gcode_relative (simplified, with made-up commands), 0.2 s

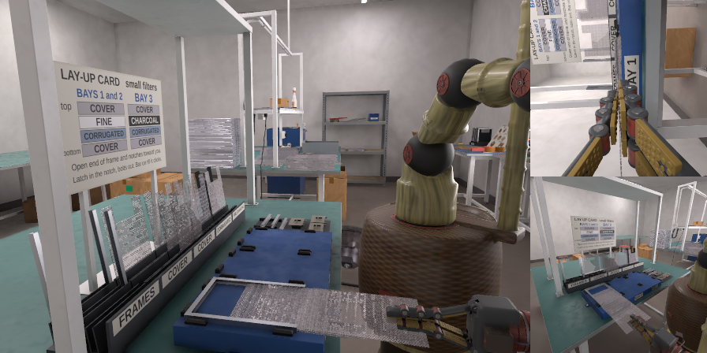R 469 171 798, 56 -83 -2, -1 2 -100, 0. Base. Camera 1003 461 1152, -63 -76 -17, -77 64 -2

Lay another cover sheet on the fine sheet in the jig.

G91 G1 X4.4 Y-4.5 Z0.4 A0.0 B0.0 C0.0 S0.2
